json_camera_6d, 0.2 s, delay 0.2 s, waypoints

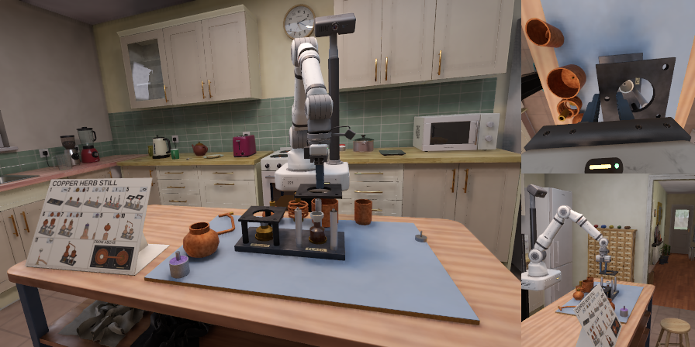R 182 29 805, 7 98 20, -27 22 -94, 29. Base. Camera 402, -7 -98 -20
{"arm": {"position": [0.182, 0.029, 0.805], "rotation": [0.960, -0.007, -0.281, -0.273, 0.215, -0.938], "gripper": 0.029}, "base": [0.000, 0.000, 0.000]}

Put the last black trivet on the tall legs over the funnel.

{"arm": {"position": [0.176, 0.051, 0.815], "rotation": [0.958, 0.001, -0.287, -0.281, 0.211, -0.936], "gripper": 0.019}, "base": [0.000, 0.000, 0.000]}
